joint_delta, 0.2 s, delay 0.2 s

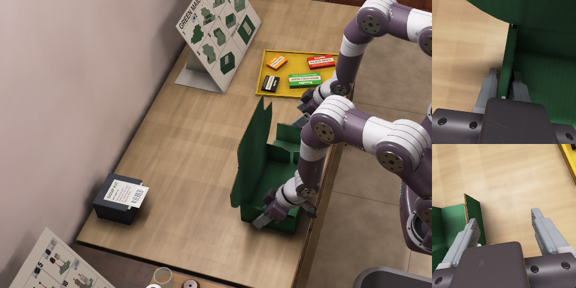R joints 13 30 47 94 -16 -26 5, 495 -263 74, 57 -1 -82, -3 -100 -1, 79. L joints -17 48 33 95 35 -31 -23, 507 121 32, 56 14 -82, -1 -98 -17, 22. Torso joints 760. Base. Camera 189 1063 1489, 27 -61 -75, -94 -33 -7

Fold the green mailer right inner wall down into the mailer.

R402430498541624534467501 L492516504491510474497497 T499 B500500500
